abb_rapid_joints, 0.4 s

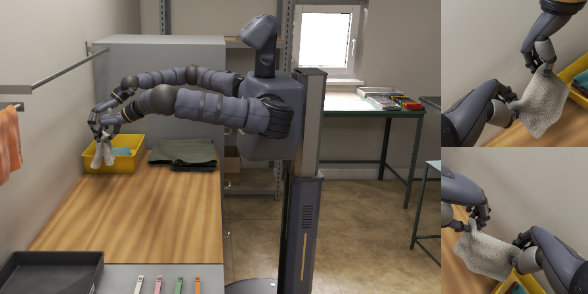R joints 94 59 -95 91 84 -42 20, 648 -273 214, 12 16 -98, 94 30 17, 8, tips 18 41 122, 21 63 125, 4 64 124, -13 61 122, -27 63 109. L joints 101 -3 -108 82 43 -61 94, 620 -158 212, 33 -11 -94, -91 20 -35, 7, tips 14 -40 122, 22 -62 125, 4 -64 124, -13 -61 121, -28 -61 109. Torso joints 681. Base. Camera 402 1442 731, -13 -93 -33, -99 14 1
T_ROB_R: MoveAbsJ [94.3,58.8,-95.2,91.2,83.8,-42.0,20.3], vmax, fine, tool0;
T_ROB_R: g_MoveTo 7.6;
T_ROB_R: Set_thumb [17.6,41.0,121.6];
T_ROB_R: Set_index [21.1,62.8,124.6];
T_ROB_R: Set_middle [4.3,64.3,124.0];
T_ROB_R: Set_ring [-12.6,61.2,121.9];
T_ROB_R: Set_little [-27.4,63.0,108.9];
T_ROB_L: MoveAbsJ [101.4,-2.7,-108.1,81.5,43.1,-61.4,93.9], vmax, fine, tool0;
T_ROB_L: g_MoveTo 7.4;
T_ROB_L: Set_thumb [13.6,-40.4,121.9];
T_ROB_L: Set_index [21.6,-61.8,124.9];
T_ROB_L: Set_middle [4.2,-63.9,124.5];
T_ROB_L: Set_ring [-12.6,-60.9,120.9];
T_ROB_L: Set_little [-27.8,-61.0,109.0];
Set_torso [680.9];
Set_base [0.0,0.0,0.0];

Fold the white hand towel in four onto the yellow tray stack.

T_ROB_R: g_MoveTo 0.0;
T_ROB_R: Set_thumb [16.8,48.3,118.7];
T_ROB_R: Set_index [20.4,56.9,122.8];
T_ROB_R: Set_middle [4.4,63.4,123.9];
T_ROB_R: Set_ring [-12.6,61.5,121.8];
T_ROB_L: MoveAbsJ [101.4,-2.6,-108.1,81.6,43.1,-61.5,93.9], vmax, fine, tool0;
T_ROB_L: g_MoveTo 0.0;
T_ROB_L: Set_thumb [16.2,-49.8,118.5];
T_ROB_L: Set_index [20.8,-53.6,122.2];
T_ROB_L: Set_middle [4.3,-61.7,123.4];
T_ROB_L: Set_ring [-12.5,-61.2,121.2];
T_ROB_L: Set_little [-27.8,-61.4,109.0];
